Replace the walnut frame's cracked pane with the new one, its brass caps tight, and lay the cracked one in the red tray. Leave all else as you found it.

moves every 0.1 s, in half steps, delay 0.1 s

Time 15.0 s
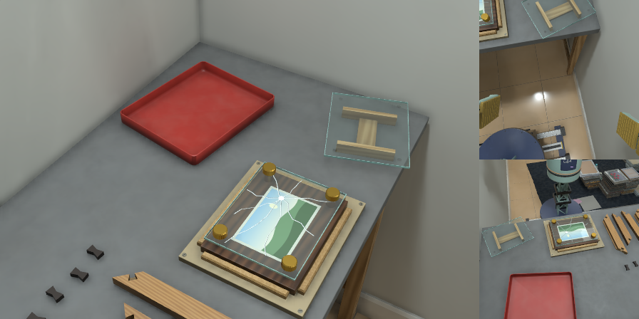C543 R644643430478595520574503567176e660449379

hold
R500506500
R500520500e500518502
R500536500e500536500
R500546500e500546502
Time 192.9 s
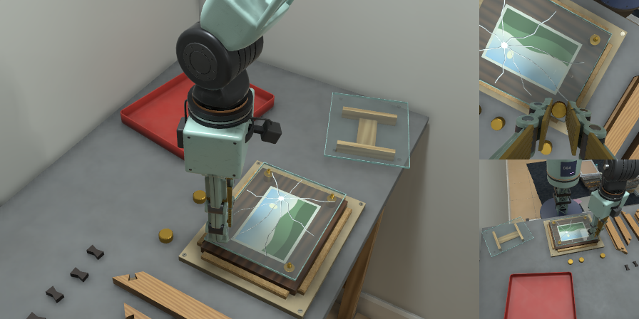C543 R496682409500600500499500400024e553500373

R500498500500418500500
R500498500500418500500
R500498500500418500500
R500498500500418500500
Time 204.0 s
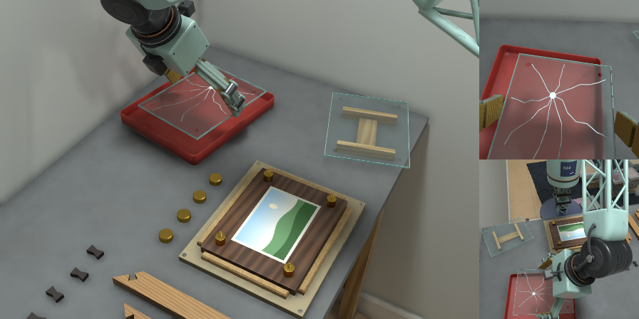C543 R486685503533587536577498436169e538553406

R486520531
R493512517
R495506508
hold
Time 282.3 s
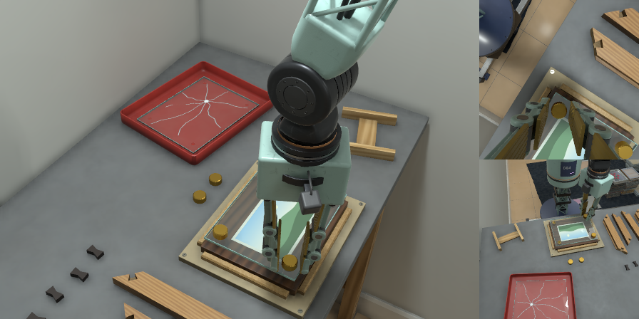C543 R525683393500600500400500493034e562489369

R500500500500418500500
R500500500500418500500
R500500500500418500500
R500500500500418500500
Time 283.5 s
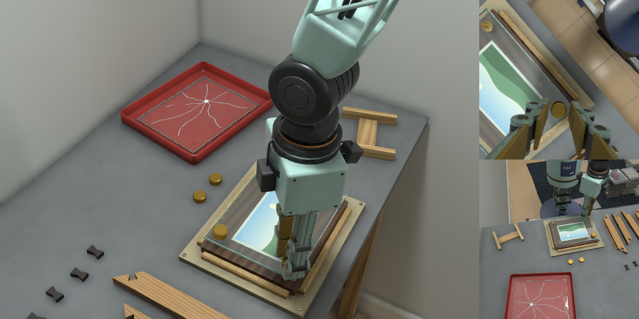C543 R525683393500600500536500407034e563489369

R500500500500418500500
R500500500500418500500
R500500500500418500500
R500500500500418500500
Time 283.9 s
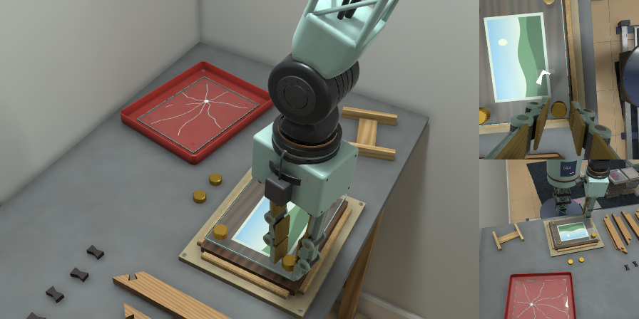C543 R525683393500600500579500439034e563489369

R500500500500416500500
R500500500500416500500
R500500500500418500500
R500500500500418500500
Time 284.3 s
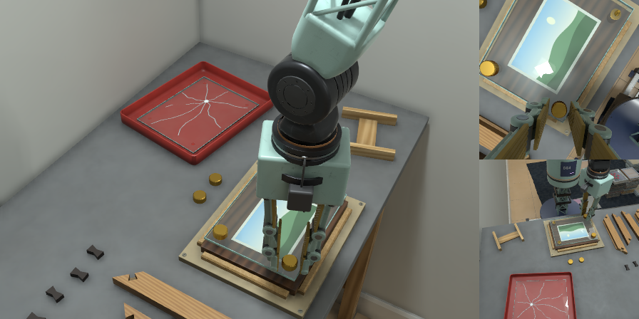C543 R525683393500600500600500504034e562489369

R500500500500418500500
R500500500500422500466
R500500500500452500500
R500500500500484500500
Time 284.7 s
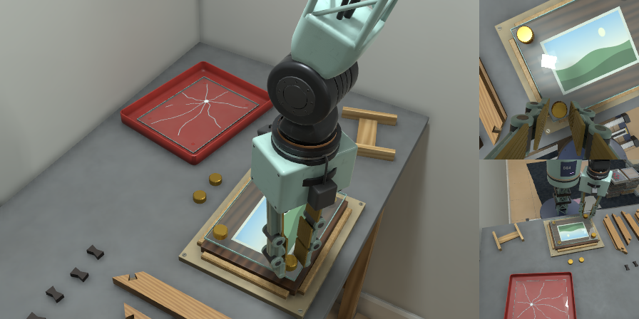C543 R525683393500600500584500554034e562489369

hold
R500500500500500500500
hold
hold
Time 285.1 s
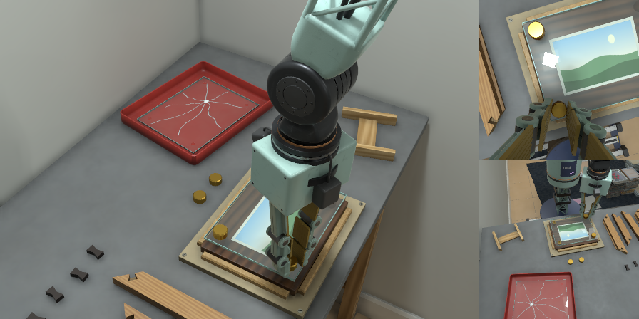C543 R525683393500600500580500560024e562489369

hold
R500500500500534500500
R500500500500570500500
R500500500500584500500
R500500500500582500500
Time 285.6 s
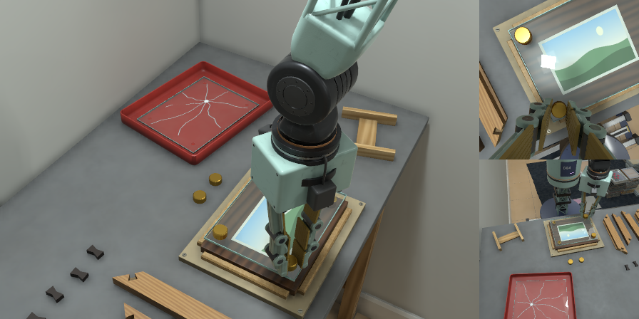C543 R525683393500600500595500531024e562489369

R500500500500582500500
R500500500500584500500
R500500500500584500500
R500500500500582500500
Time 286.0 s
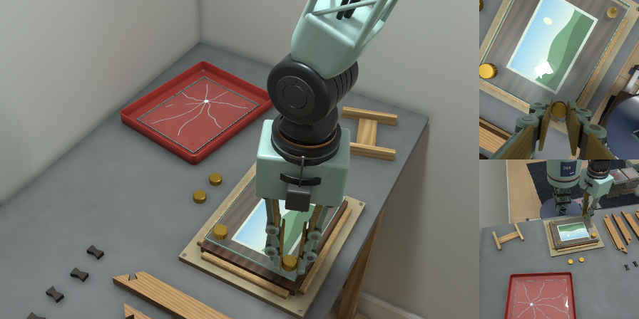C543 R525683393500600500595500469024e562489369

R500500500500582500500
R500500500500582500500
R500500500500582500500
R500500500500582500500
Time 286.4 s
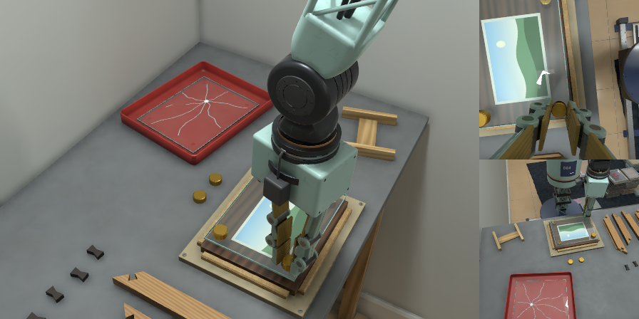C543 R525683393500600500560500420024e562489369

R502500500500584498500
R502500500500584498500
R500500500500582500500
R500500500500582500500
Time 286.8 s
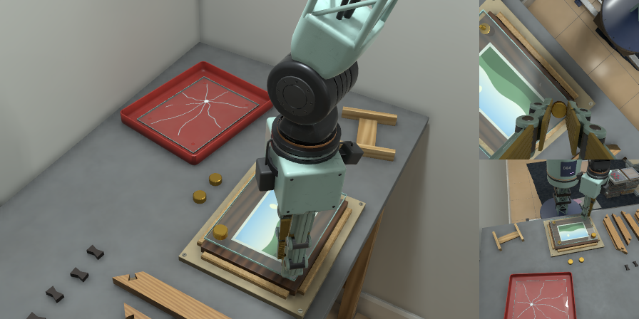C543 R525683393500600500510500400024e562489369

R500500500500582500500
R500500500500584500500
R500500500500584500500
R500500498500584500500
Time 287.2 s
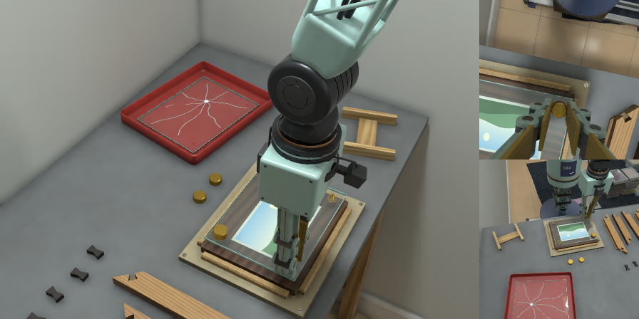C543 R525683393500600500443500418024e562489369

R500500498500582500500
R500500498500582500500
R500500498500582500500
R500500498500584500500
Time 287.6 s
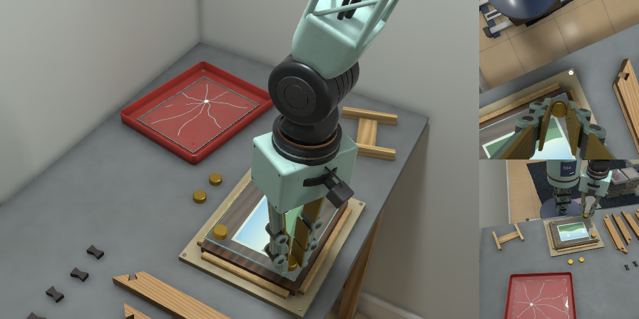C543 R525683394500600500409500459024e562489369

R500500498500582500500
R500500498500582500500
R500500498498582500500
R500500498498584500500
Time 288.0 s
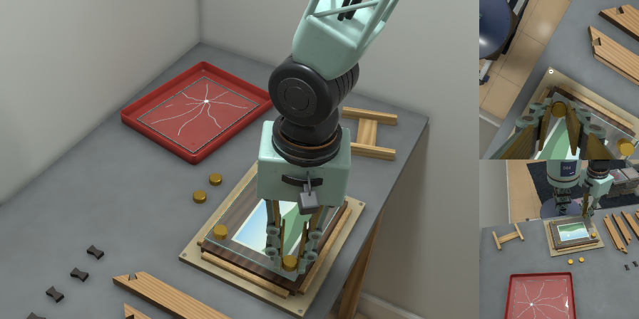C543 R525683393500600501404500527024e562489369

R500500500500584500500
R498500500500582500500
R498500498500582500500
R498500498500582500500
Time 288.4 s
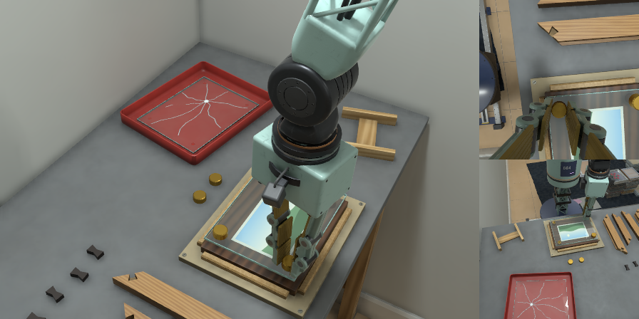C543 R525683393500600500438500578024e562489369

R498500500500582500500
R498500500500578502510
R498500500500548502500
R498500500500516500500
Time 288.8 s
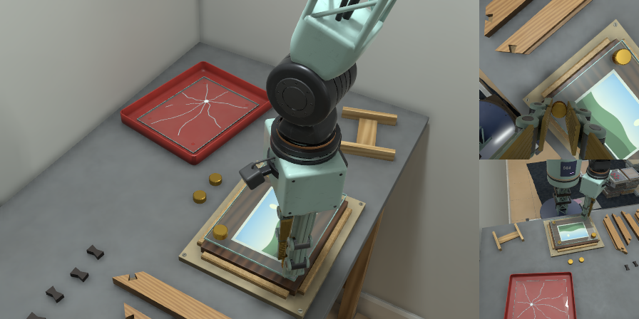C543 R525683393500600500491500600024e562490369

hold
hold
hold
R500500500500466502500
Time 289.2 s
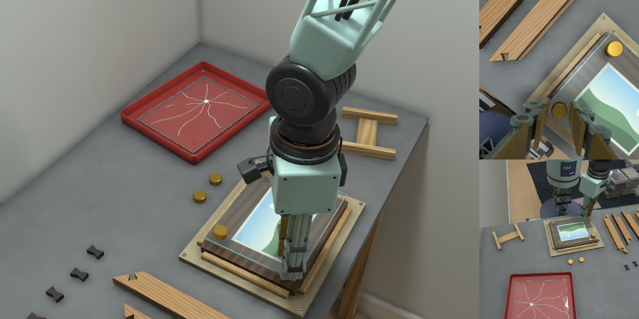C543 R525683393501600500493500600034e562490369

R500500500500432500500
R500500500500416500500
R500500500500416500500
R502500500500416500500
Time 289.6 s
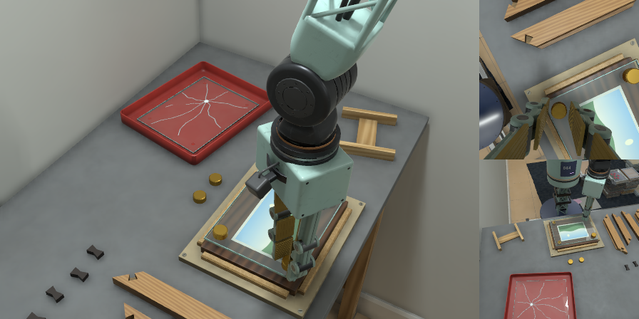C543 R525683393500600500441500581034e562490369

R500500500498418500500
R500500500498418500500
R500500500500418500500
R500500500500418500500
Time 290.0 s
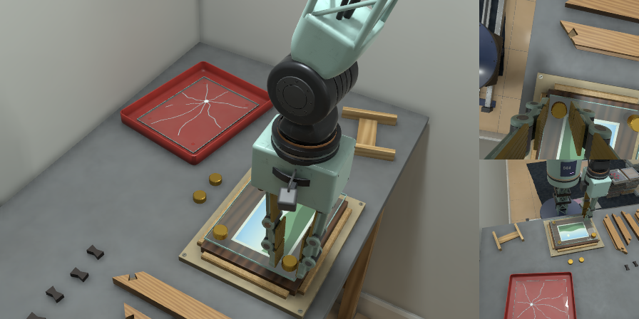C543 R525683393500600500405500531034e562490369

R500500500500418500500
R500500500500416500500
R500500500500416500500
R498500500500418500500
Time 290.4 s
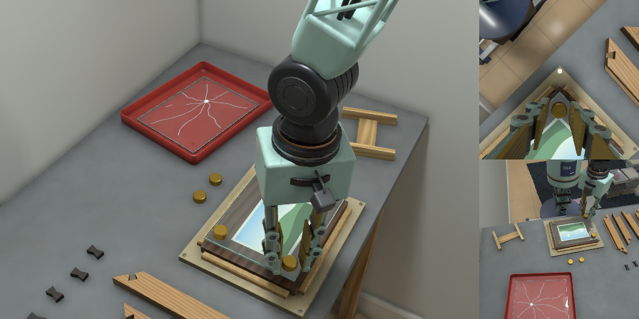C543 R525683393500600500405500470034e562490369

R500500500500418500500
R500500500500418500500
R500500500500418500500
R500500500500418500500
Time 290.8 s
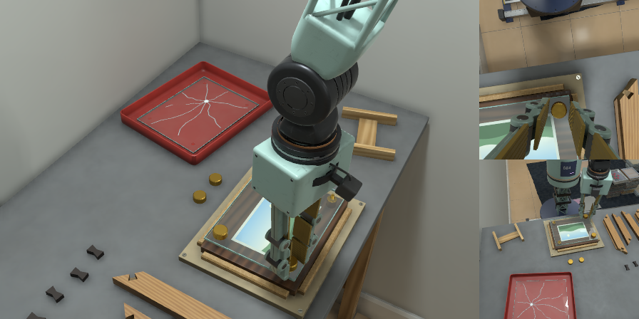C543 R525683393500600500440500420034e562490369

R500500500500418500500
R500500500500418500500
R500500500500416500500
R500498500500416500500
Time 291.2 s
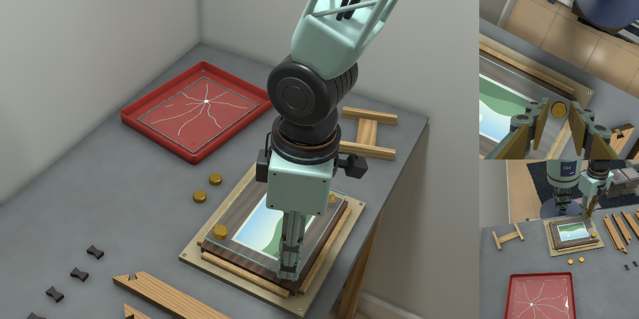C543 R525683393500600500498500400034e562490369

R500500500500418500500
R500500500500418500500
R500500500500418500500
R500500500500418500500
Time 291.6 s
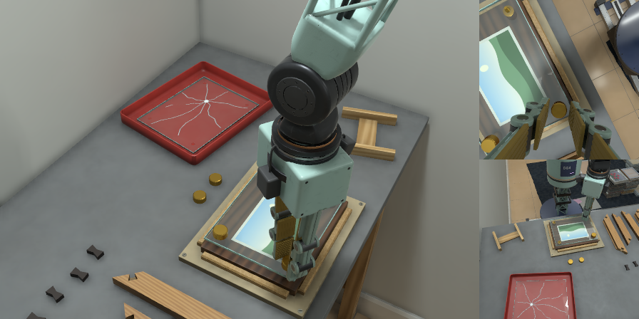C543 R525683393500600500557500418034e562489369

R500500500500418500500
R500500500500418500500
R500500500500416500500
R500500500500418500500
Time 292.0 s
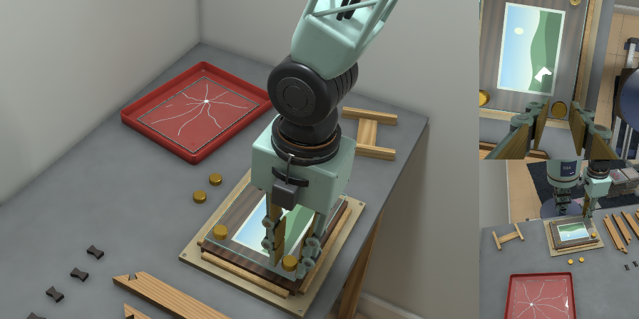C543 R525683393500600500594500466034e562489369

R500500500500418500500
R500500500500418500500
R500500500500418500500
R500500500500416500500
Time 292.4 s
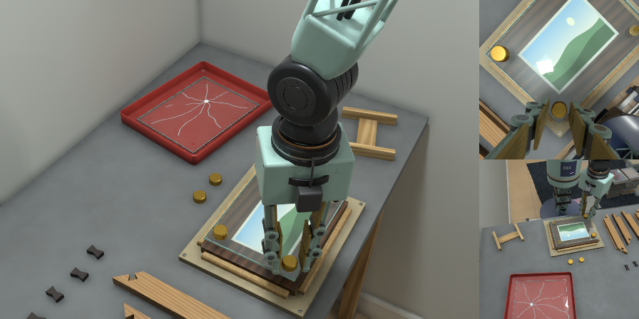C543 R525683393500600500598500519034e562489369

R500500500500422500466
R500500500500452500500
hold
hold
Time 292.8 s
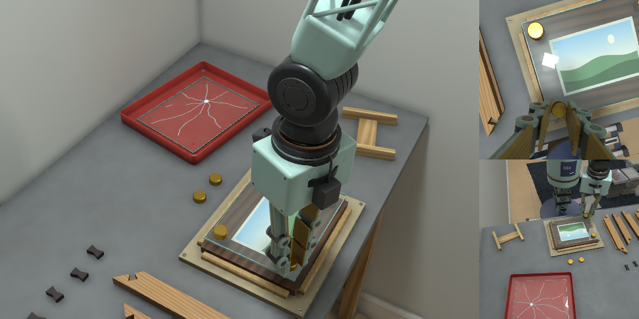C543 R525683393500600500580500560024e562489369

hold
hold
R500500500500534500500
R500500500500568500500
R500500500500582500500
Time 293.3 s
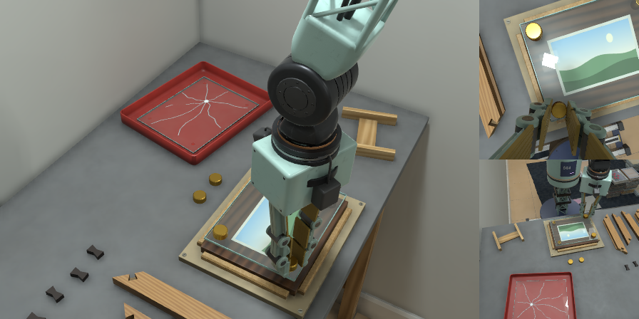C543 R525683393500600500589500546024e562489369

R500500500500584500500
R500500500500584500500
R500500500500582500500
R500500500500582500500
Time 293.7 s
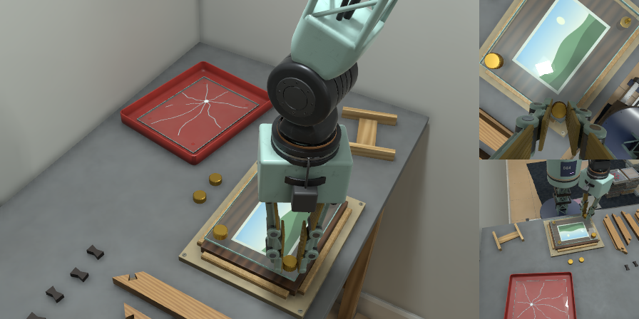C543 R525683393500600500599500485024e562490369

R500500500500584500500
R500500500500584500500
R500500500500582500500
R500500500500582500500
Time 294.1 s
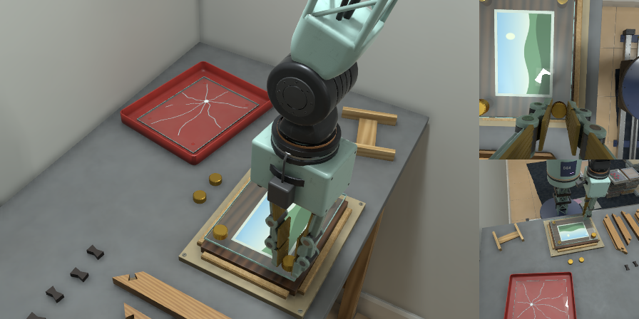C543 R525683393500600500572500430024e562490369

R500500500500582500500
R500500500500582500500
R500500500500584500500
R500500500500584500500
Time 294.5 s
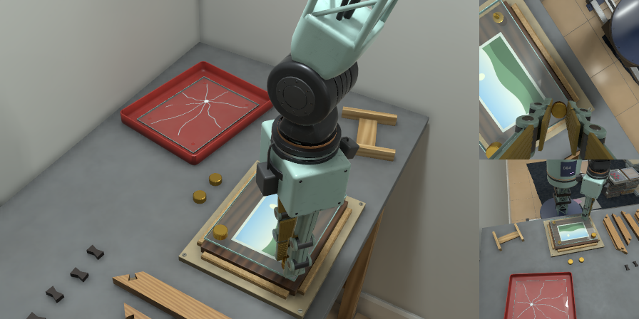C543 R525683393500600500518500402024e562490369

R500500500500582500500
R500500500500582500500
R500500500500584500500
R500500500500582500500
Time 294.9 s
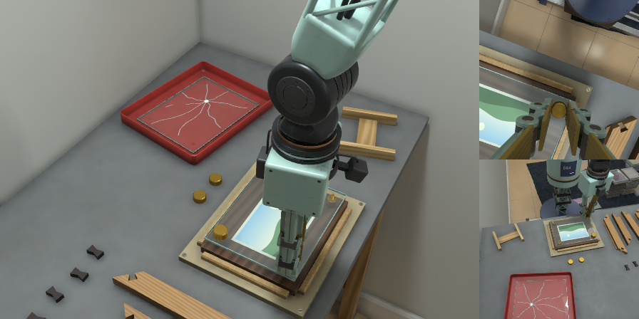C543 R525683393500600500464500407024e562490369

R500500500500582500500
R500500500500582500500
R500500500500584500500
R500500500500584498500
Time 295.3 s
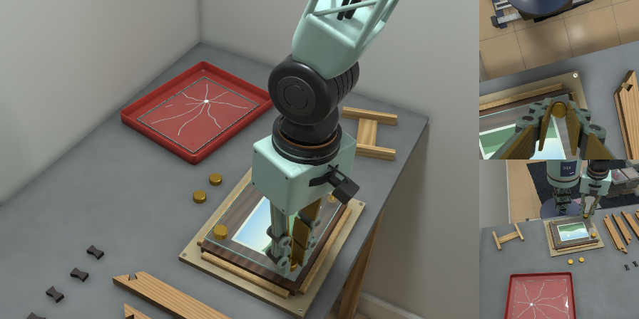C543 R525683393500600500413500452024e562490369

R500500500500584498500
R500500500500582500500
R500500500502582500500
R500500500500582500500
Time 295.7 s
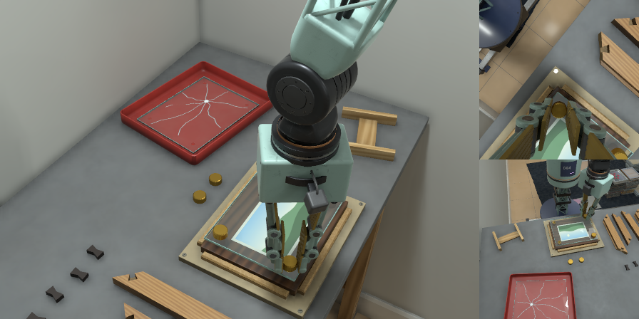C543 R525683393500600500400500504024e562490369

R500500500500584500500
R500500500500584500500
R500500500500582500500
R500500500500582500500
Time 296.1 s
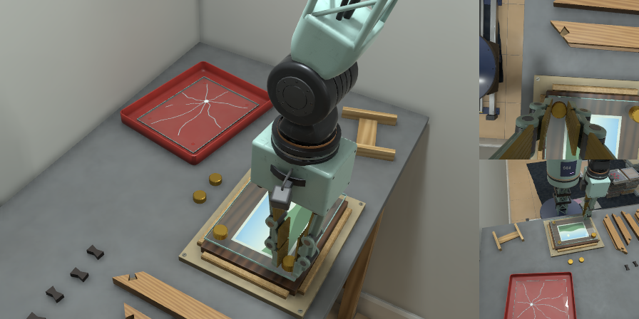C543 R525683393500600500426500568024e562490369

R500500500500584500500
R500500500500584500500
R500500500500576500510
R500500500500548500500
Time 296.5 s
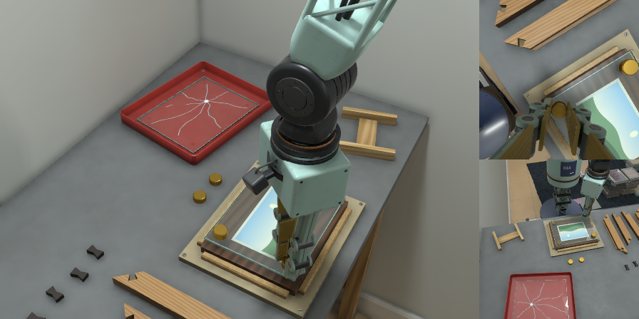C543 R525683393500600500479500598024e562490369

hold
hold
hold
hold
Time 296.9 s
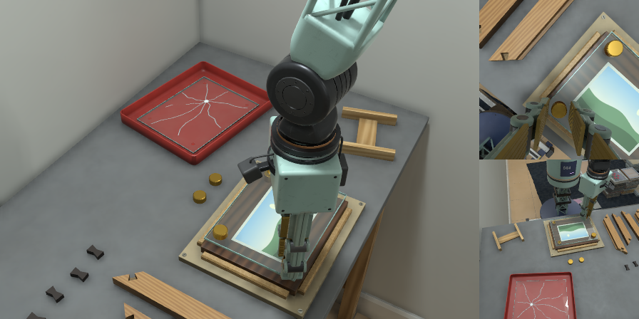C543 R525683393501600500493500600034e562490369

R500500500500466500500
R500500500500432500500
R500500500500416500500
R500498500500416500500
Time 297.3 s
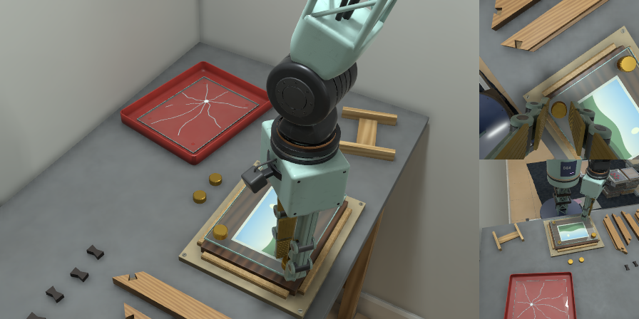C543 R525683393501600500462500592034e562490369

R500498500500418500500
R500500500500416500500
R500502500500416500500
R500500500500418500500
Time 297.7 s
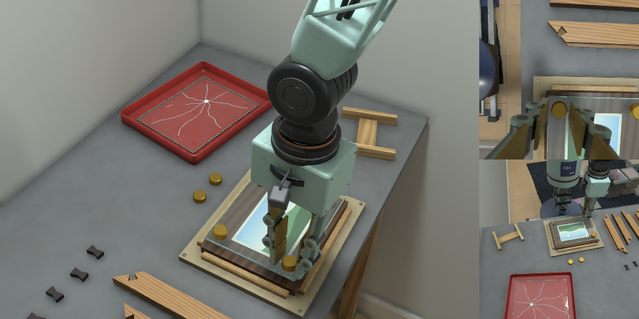C543 R525683393500600500411500545034e562490369

R500500500500418500500
R500500500498418500500
R500500500498418500500
R500500500500418500500
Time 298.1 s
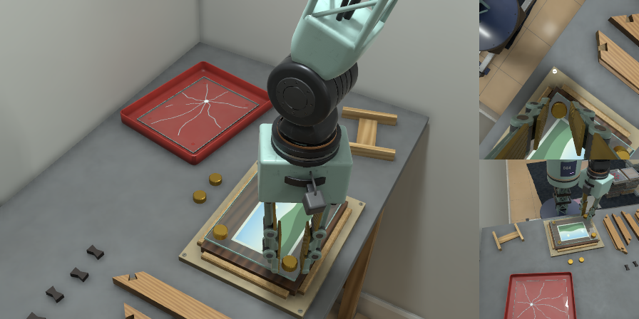C543 R525683393500600500400500493034e562490369

R500500500500418500500
R498500500500418500500
R500500500500416500500
R500500500500416500500
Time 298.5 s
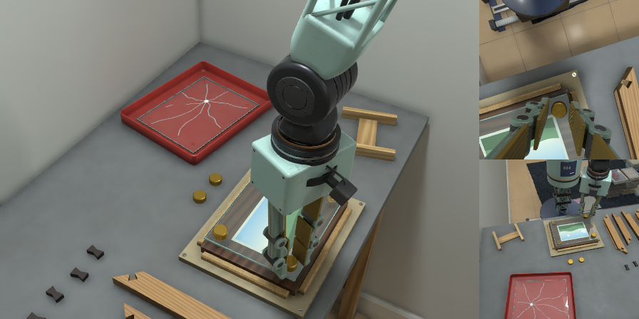C543 R525683393500600500423500436034e562490369

R500500500500418500500
R500500500500418500500
R500500500500418500500
R500500500500418500500
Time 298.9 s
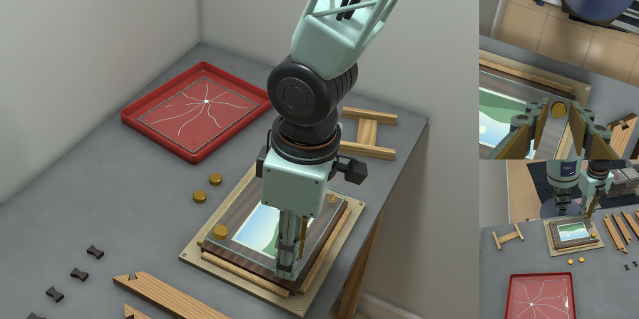C543 R525683393500600500475500403034e562490369

R500500500500418500500
R500500500500416500500
R500500500500416500500
R500500500500418500500
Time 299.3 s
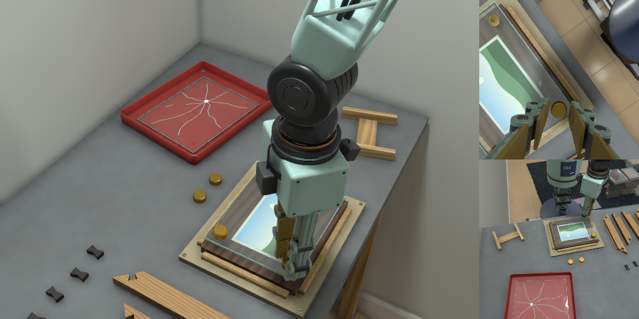C543 R525683393500600500543500410034e562490369

R500500500500418500500
R500500500500418500500
R500500500500418500500
R500500500500418500500
